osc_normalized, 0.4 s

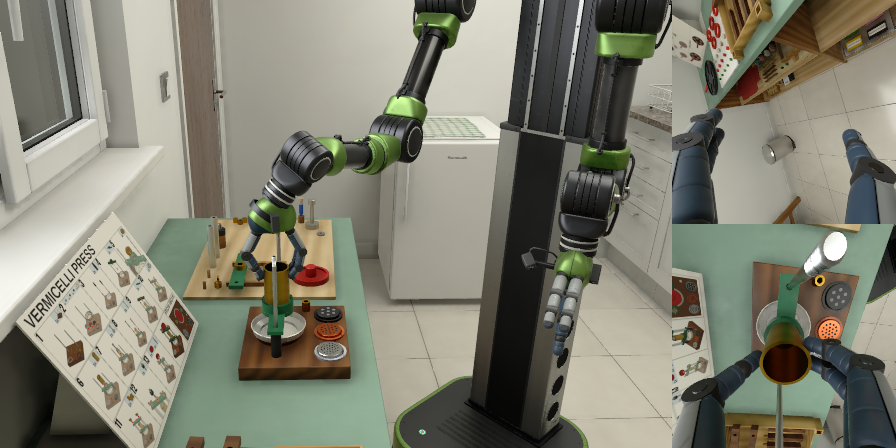R 686 -112 172, -3 1 -100, -88 47 3, 42, tips 0 -30 145, 12 29 146, -12 30 146. L 473 365 167, 67 24 -70, -66 -24 -71, 126, tips 0 75 145, 12 -74 147, -12 -74 147. Base. Camera 1292 731 683, -62 -69 -37, -74 67 1

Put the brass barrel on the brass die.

[0.000, 0.002, -0.010, 0.000, 0.000, 0.000, 0.56, 0.000, -0.046, 0.015, 0.000, 0.029, 0.008, 0.000, 0.025, 0.006, 0.000, 0.000, 0.000, 0.000, 0.000, 0.000, -1.00, 0.000, 0.000, 0.000, 0.000, 0.000, 0.000, 0.000, 0.000, 0.000, 0.000, 0.000, 0.000]
